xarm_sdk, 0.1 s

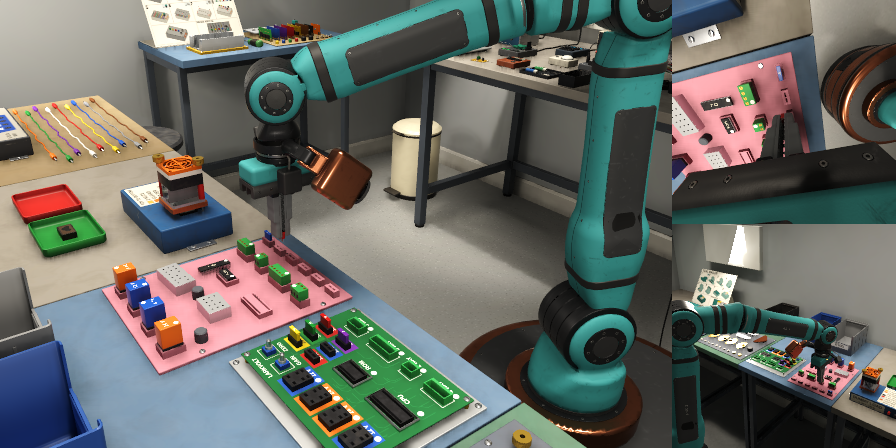R 617 -117 58, 0 -1 -100, -97 -26 0, 4. Camera 838 751 512, -30 -84 -45, -94 34 0
arm.set_servo_cartesian([617.4, -117.0, 57.9, 179.7, -0.3, -75.0])
arm.set_gripper_position(31)

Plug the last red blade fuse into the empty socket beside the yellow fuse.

arm.set_servo_cartesian([627.2, -42.2, 65.4, 179.8, -0.2, -74.9])
arm.set_gripper_position(0)
